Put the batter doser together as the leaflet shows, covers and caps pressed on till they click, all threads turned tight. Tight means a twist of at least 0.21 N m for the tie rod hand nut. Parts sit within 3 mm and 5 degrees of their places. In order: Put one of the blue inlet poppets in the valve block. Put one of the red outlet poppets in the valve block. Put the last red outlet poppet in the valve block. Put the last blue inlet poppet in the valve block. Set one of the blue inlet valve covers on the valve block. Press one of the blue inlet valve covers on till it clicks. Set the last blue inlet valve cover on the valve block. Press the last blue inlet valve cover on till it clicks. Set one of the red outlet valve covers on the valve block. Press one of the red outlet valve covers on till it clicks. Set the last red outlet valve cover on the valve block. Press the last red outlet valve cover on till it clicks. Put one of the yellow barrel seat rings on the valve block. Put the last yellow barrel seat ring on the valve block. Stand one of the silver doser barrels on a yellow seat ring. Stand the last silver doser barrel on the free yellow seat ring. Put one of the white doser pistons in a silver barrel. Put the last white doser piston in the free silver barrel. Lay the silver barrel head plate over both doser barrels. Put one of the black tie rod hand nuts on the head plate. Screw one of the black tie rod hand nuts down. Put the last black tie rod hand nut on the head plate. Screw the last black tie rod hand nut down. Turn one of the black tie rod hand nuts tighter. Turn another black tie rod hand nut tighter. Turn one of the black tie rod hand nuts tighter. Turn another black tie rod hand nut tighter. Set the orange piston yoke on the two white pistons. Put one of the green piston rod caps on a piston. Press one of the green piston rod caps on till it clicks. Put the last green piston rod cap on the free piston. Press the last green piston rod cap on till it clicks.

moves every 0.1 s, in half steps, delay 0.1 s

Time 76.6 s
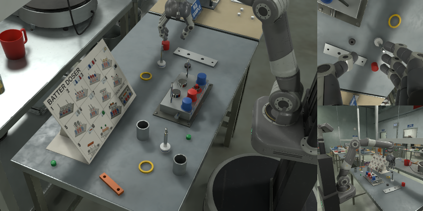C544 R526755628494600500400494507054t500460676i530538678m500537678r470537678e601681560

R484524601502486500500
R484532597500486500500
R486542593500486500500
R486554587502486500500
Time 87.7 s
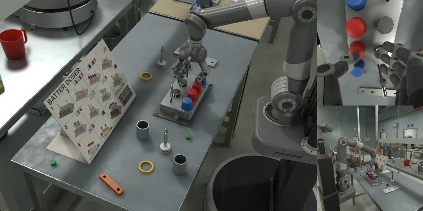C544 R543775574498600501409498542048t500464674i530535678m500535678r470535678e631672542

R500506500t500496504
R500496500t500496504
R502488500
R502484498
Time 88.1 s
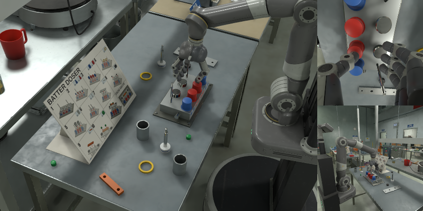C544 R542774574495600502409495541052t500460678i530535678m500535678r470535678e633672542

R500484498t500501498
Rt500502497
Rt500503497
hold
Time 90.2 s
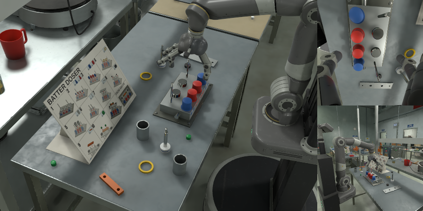C544 R537758562494600502410493542123t500424676i530620661m500570678r470625657e636672540

R456488406500502498500t500507500m500487500
R458496404t500507499m500488500
R456504406498500498500t500507499m500488500
R456510406t500508499m500488500
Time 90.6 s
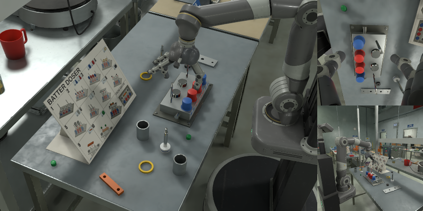C544 R527756541496600502410495543101t500432676i530620661m500556678r470625657e628672539

R456512406498502500500t500509500m500488496
R458512404498502500500t500510500m500488491
R458512406t500510500m500494495
R456516408498500498500t500510500m500495493
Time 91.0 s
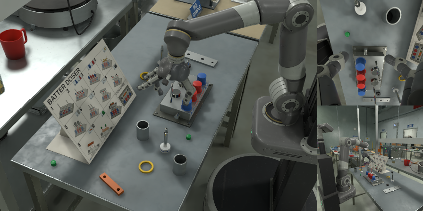C544 R518759519497600502410496544077t500441676i530620661m500541671r470625657e616674537

R458518406498502498500t500509500m500498496
R458524406t500511494
R458528410498500500500t500512490
R458534412498500500500t500503500i500504497m500497499r500499501
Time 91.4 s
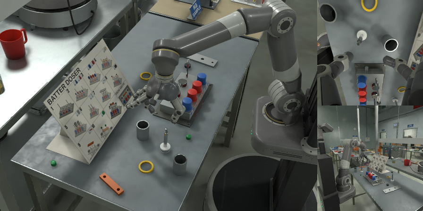C544 R508764498499600501411498545062t500454672i530620661m500539668r470625657e600679532

R460542414498502500500t500501499i500504496m500501500r500500501
R462552420t500502497m500499500
R465564427498500500500t500505497i500501499m500496499r500498502
R471572441t500502496i500502499m500501500r500499500
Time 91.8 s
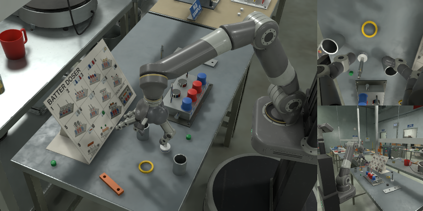C544 R499778478500600501411500546056t500458669i530624657m500537667r470623658e586687524

R480576457t500501496r500501499
R489568476498502502500t500500497r500503497
R494552490r500503497
R498530500r500504496
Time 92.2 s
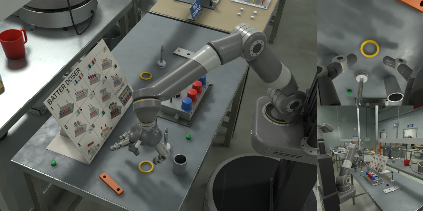C544 R497790473500600500412500547057t500459665i530624658m500539667r470622660e579693520

R500512502
R500502502r500503497
hold
Rr500505496
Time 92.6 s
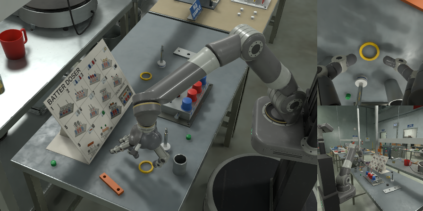C544 R497792473500600500412500547058t500458665i530623658m500539667r470621661e579693520

R500508502
R502522502r500504496
R502530502500500498500r500501499
R502530500
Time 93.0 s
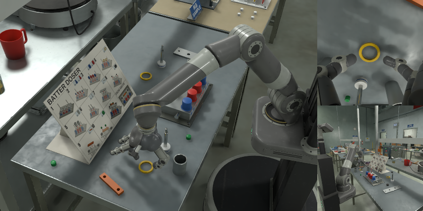C544 R497796474500600500412500547058t500458666i530623658m500539667r470625657e578694520

R500524500
R500518500
R500514500t500505494m500495493
R500510500t500505492
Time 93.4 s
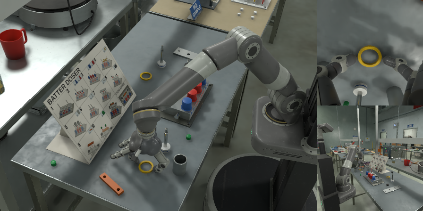C544 R497801473501600500412501547056t500459665i530623658m500538666r470625657e576695519

R500506500m500495494
Rt500502496m500496498
Rm500496500
Rt500501500m500495500
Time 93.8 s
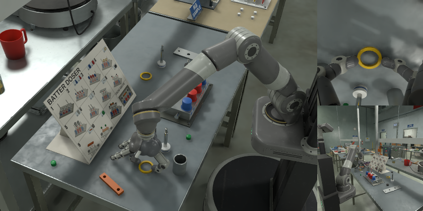C544 R497801473500600500412500547046t500463657i530623658m500532661r470625657e576695519

Rt500500503m500499499
Rt500502504i500499500m500495498r500497502
R500498500i500498502r500495505
Rt500504499i500496503m500494498r500493506
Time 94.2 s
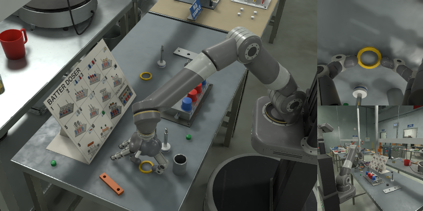C544 R497801473500600500412500547046t500462660i530620661m500532660r470622659e576695519

Rr500493506
R500500502i500499501
R500498502i500501499m500494498r500496503
Rt500505498i500501499m500493498r500496503
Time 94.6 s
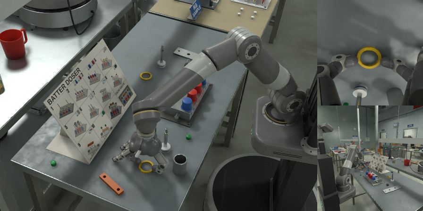C544 R497801474500600500412500547046t500462660i530616664m500532660r470615665e576695519

R500498500t500506498i500499501m500492498r500496503
R500496500i500496503m500491498r500495503
R502494500t500507497i500494504m500490497r500495503
R502492500i500496503r500495503
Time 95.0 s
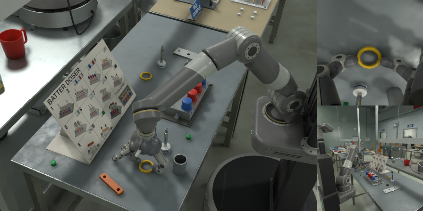C544 R497800474500600500412500547046t500462660i530613667m500532661r470610668e577695519

R500488500t500508496i500495503m500489496r500493504
R500484500t500509496i500494504m500488496r500492505
R500486500i500495503m500487495r500492504
R500492500i500494503r500493504
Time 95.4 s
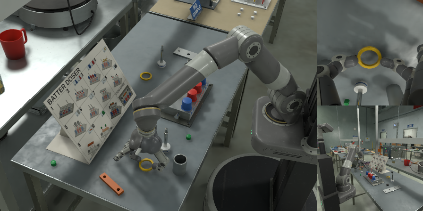C544 R497797474500600500412500547046t500463660i530607671m500532661r470602673e578694520

hold
Ri500495503r500495502
Ri500494503
R500490500t500512495m500482493
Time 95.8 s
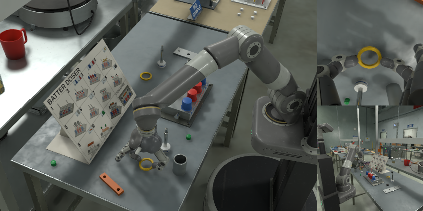C544 R497797474500600500412500547046t500463660i530601674m500532661r470596676e578694520

R500474502i500497501
R502454510500504500500t500513494i500497501m500481492
R507436522500508500500i500497501
R514422537500512500500
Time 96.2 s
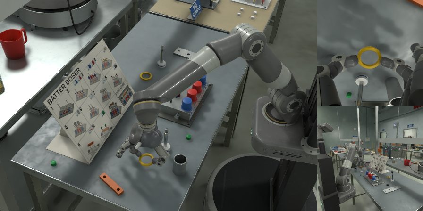C544 R498785477500600500414500550046t500463659i530596676m500532661r470595676e581691521

R520418553500516500500
R523422565500518500500
R523428573500520498500
R527434577500520498500
